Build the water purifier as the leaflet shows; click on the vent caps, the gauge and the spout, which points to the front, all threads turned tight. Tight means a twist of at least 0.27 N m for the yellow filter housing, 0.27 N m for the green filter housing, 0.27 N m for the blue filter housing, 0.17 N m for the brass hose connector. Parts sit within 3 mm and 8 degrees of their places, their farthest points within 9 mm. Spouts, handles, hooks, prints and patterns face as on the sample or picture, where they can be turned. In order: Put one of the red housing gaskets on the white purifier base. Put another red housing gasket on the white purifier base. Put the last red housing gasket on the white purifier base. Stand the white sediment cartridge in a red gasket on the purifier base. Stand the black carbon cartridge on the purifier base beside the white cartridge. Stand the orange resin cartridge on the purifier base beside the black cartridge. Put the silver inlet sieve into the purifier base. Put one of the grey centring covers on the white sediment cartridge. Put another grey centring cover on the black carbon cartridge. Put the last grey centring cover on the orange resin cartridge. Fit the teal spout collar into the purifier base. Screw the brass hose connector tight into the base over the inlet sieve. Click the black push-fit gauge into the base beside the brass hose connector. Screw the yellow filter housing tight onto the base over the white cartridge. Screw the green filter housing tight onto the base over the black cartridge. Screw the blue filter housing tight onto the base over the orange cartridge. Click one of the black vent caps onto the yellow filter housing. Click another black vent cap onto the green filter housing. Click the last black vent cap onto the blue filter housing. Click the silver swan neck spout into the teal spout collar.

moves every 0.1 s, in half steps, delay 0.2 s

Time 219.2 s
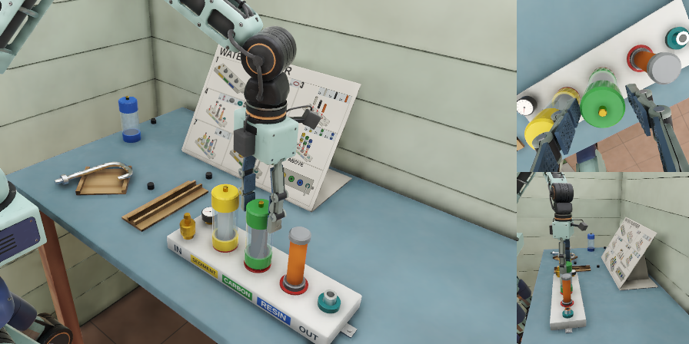C531 R506617415501600500568499426064e430510439

R500498500500396500500e499492474
R500500500500398500500
R500500502500398500500
R500500500500396500500
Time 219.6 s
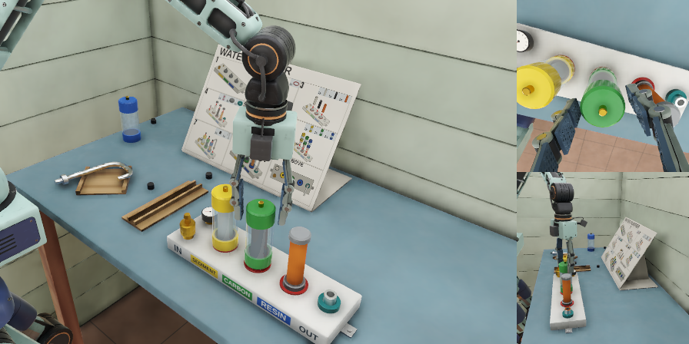C531 R506617415501600500600499505064e429507431

R500500500500396500500
R500500500500396500500
R500500500500396500500e500496480
R500500500500422500500
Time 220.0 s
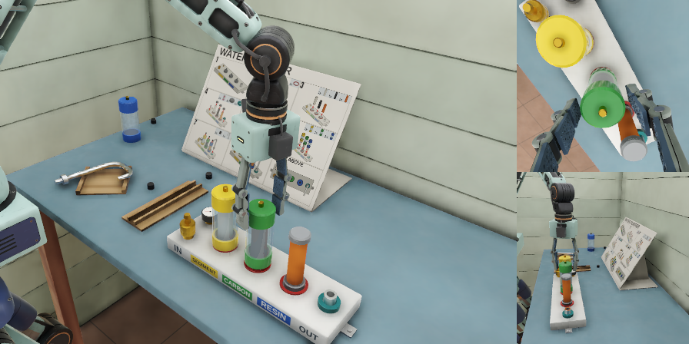C531 R506617414501600500567500574064e429505425

R500500502500462500500
hold
hold
hold
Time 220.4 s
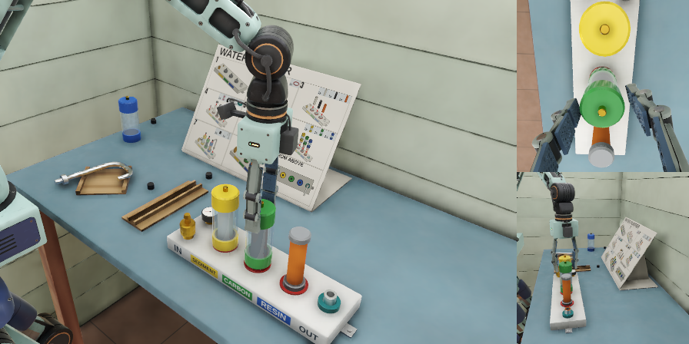C531 R506617415501600500536500593064e429505423

R500500500500500500476
hold
hold
hold
hold
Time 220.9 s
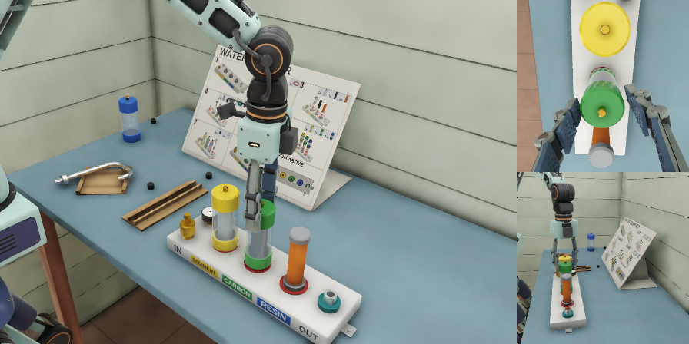C531 R506617414501600500536500593051e429505423

R500500500
R500500500500524500500
R500500500502566500500
R500502500502594500500
